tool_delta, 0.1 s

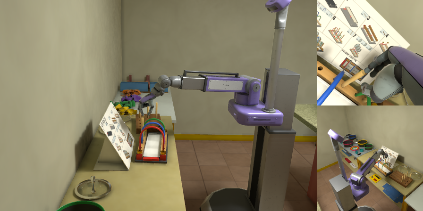R -67 596 1767, 0 100 0, -100 0 -2, 21, tips 15 30 122, 24 66 122, 6 65 122, -8 29 70, -18 31 62. Base. Camera 1659, 1 29 96, 100 -2 0

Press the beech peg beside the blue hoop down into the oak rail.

R500499510500500500502t500499500i500501500m500501500r500501505l500501506
